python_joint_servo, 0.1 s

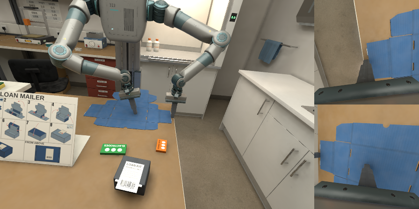R joints 57 8 -109 100 -133 61 106, 380 121 795, 1 26 -96, -2 -96 -26, 0. L joints 62 62 -116 113 -129 52 67, 386 378 792, 0 0 -100, -2 -100 0, 0. Torso joints 879. Base. Camera 1227 206 1388, -85 6 -52, 1 100 9
right.servo_j([0.986, 0.134, -1.909, 1.741, -2.319, 1.063, 1.848])
right.gripper.move(0.000)
left.servo_j([1.088, 1.074, -2.030, 1.967, -2.260, 0.912, 1.175])
left.gripper.move(0.000)
torso.move(0.879)
base.move(0.000, 0.000, 0.000)

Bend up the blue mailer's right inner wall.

right.servo_j([0.980, 0.132, -1.913, 1.725, -2.320, 1.053, 1.840])
left.servo_j([1.090, 1.071, -2.025, 1.979, -2.257, 0.919, 1.180])
torso.move(0.878)
